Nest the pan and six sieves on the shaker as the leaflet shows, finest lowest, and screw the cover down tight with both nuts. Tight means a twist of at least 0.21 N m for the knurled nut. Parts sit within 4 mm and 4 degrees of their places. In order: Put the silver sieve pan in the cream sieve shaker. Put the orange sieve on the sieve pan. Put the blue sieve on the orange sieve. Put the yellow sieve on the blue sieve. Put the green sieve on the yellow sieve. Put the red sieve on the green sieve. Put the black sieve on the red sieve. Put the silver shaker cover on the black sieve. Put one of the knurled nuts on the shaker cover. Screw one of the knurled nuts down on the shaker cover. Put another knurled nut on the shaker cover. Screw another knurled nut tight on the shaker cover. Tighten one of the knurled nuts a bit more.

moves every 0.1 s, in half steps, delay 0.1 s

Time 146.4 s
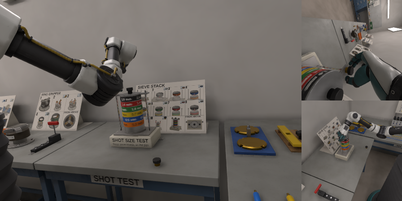C510 R450523494500583556400501499033t515522624i524570625m506570625r490540566l479539560e458510396

R502494498500458502500t500502499i500499499m500499499l500500499
R500494496498488500500t501513496i499494497m500496497r500500498l501501498
R496496496498526498500t502524491i498489495m500491494r500500497l501500497
R494496496500556498500t502527490i498486496m500488495r500500497l501500497
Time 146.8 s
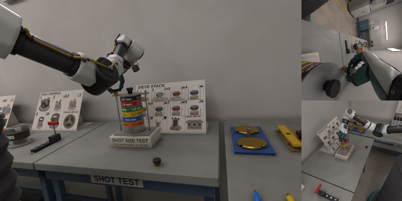C510 R450523495487583554403500477024t516527624i524567625m506566625r490540565l479539558e455503406

R490496496500580498500t503527490i498484496m499487495r500500497
R488496497500594500500t503527490r500500497l501500498
R486496499502594502500r500500497l500501498
R488496501502586500500r500500497l500500498
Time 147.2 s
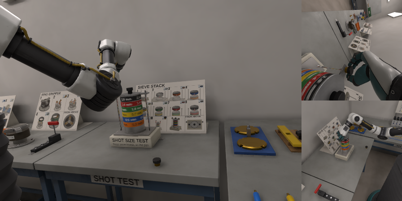C510 R450523494519583552406500534022t514528624i525566625m505565624r490540561l479539555e458513393

R490494504502582500500i497486495r500501497l500500498
R490494504500582500500
R492496506500582498500r500501498l500501498
R494496506500582498500
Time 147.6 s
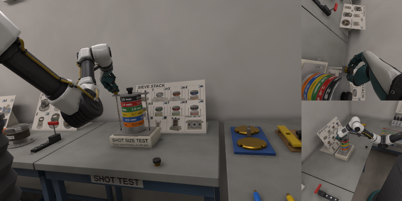C510 R449523495544584533441499580022t514528624i524566625m505565624r491541558l479539553e442525395

R496496508500584498500
R496496508500590498500t505528489r499501499l500501499
R498496508500596498500
R498496510498594498500
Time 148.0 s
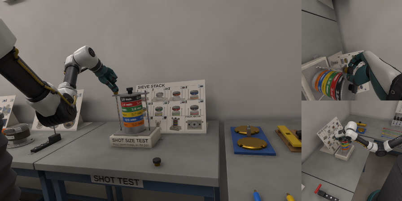C510 R449523495555584501498500600022t514528624i524566625m505565624r490541556l478541551e418525404

R500496508498592496500r500502499l500501500
R502496508500588496500
R502494506500580498500
R502494504500568498500t504522493i498490497m500491497
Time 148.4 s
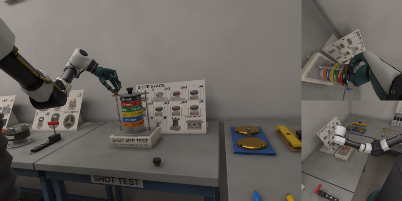C510 R449523495545583467559500581022t514528624i524565625m505565624r490543556l478542551e407513417

R500494502500540498500t501508498i499497499m500497499
R498494498500508498500t500499500i500501500m500501500r500499500
R496494496500472500500t500497500i500503500m500503500
R494494494500446500500t500496500i500505500m500505500
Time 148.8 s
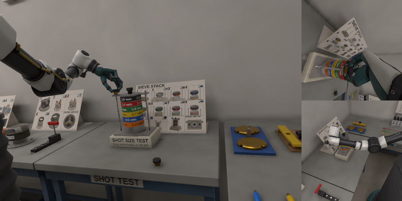C510 R449523496537583459574500567026t514525624i524567625m505566625r490543556l478542551e406503423

R492496490500426500500t501493500i500508500m500508500r500500503l500499501
R495496488500416500500i500505500r500499503l501497503
R497496488502410500500t501497500m501504500r500498507l501498506
R497496488502408500500m501501501r500500504l501499504
